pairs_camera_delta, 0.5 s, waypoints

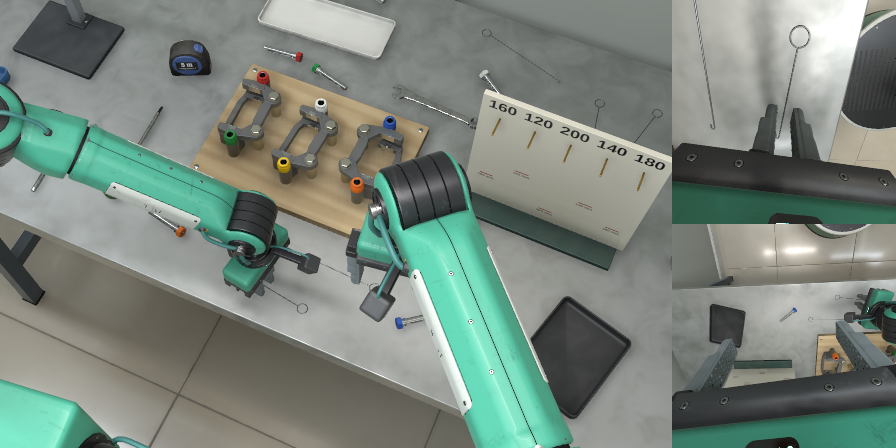R 83 70 1000, 2 46 89, -96 -25 15, 110. L -119 95 1432, 2 46 89, -54 75 -38, 16. Camera 2126, -2 -46 -89

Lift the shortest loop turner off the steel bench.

R: position x=+0 y=+0 z=+0 rotation rx=+0.0 ry=+0.1 rz=+0.0 | L: position x=+0 y=+2 z=+4 rotation rx=+0.1 ry=+0.0 rz=+0.0 grip=-13
